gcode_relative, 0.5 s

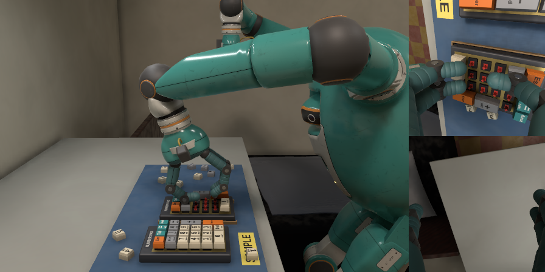R 392 -133 220, 0 0 -100, 0 100 0, 126, tips 0 -75 146, 12 74 147, -12 74 147. L 410 415 56, -36 -3 -93, 93 10 -36, 21, tips 0 20 129, 12 -19 131, -12 -19 130. Camera 337 1071 349, 11 -96 -25, -99 -12 -1

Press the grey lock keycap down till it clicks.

T2 G91 G1 X1.4 Y0.5 Z-17.7 A0.0 B0.0 C0.0 S22.4
T2 M100 (thumb) 0.0 1.5 1.1
